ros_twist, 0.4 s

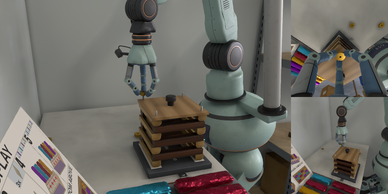R 332 125 211, 0 -1 -100, -98 -22 0, 22, tips 0 -16 145, 14 13 147, -19 10 148. Base. Camera 537 885 444, -26 -92 -31, -96 27 0

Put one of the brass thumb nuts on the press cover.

twist: {linear: {x: -0.001, y: 0.000, z: -0.029}, angular: {x: 0.00, y: 0.00, z: 0.00}}
gripper: {position: 0.007}
thumb: {thumb_x: 0.000, thumb_y: 0.000, thumb_z: 0.000}
index: {index_x: 0.000, index_y: 0.000, index_z: 0.000}
middle: {middle_x: 0.000, middle_y: 0.000, middle_z: 0.000}
cmd_vel: {linear: {x: 0.000, y: 0.000}, angular: {z: 0.000}}
